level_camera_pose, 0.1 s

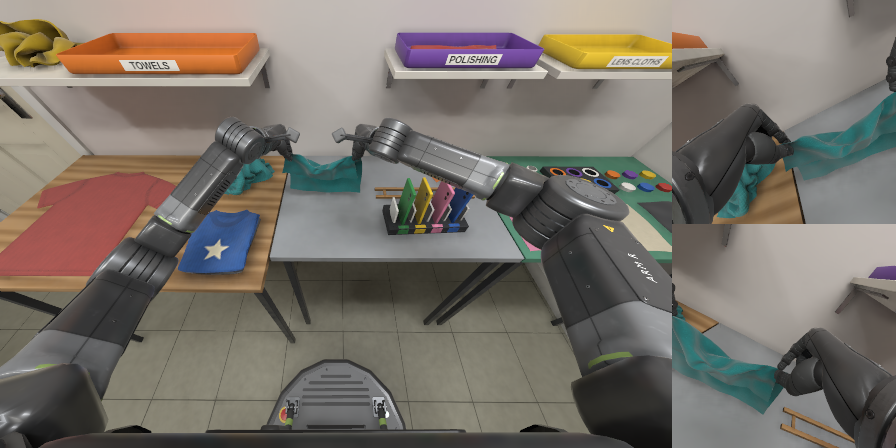R 56 388 578, -21 92 34, 0 -35 94, 0, tips 16 39 123, 16 54 124, 7 45 63, -10 43 56, -22 42 51. L -139 388 577, 20 92 33, 0 34 -94, 0, tips 15 -40 126, 16 -54 126, 6 -45 63, -10 -43 56, -22 -42 51. Base. Head 0 47. Camera 564, 0 78 63, 100 0 0
R514597395479592534500465594000t500500500i500500500m500500500r500500500l500500500 L465597394520592533500534406000t500500500i500500500m500500500r500500500l500500500 B500500500 E500500

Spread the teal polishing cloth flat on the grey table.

R517597394479592534500466594000t500508497i501493497m500499500 L468597394521592533500534406000t501483494i503518493r499501500l501501500 B501511501
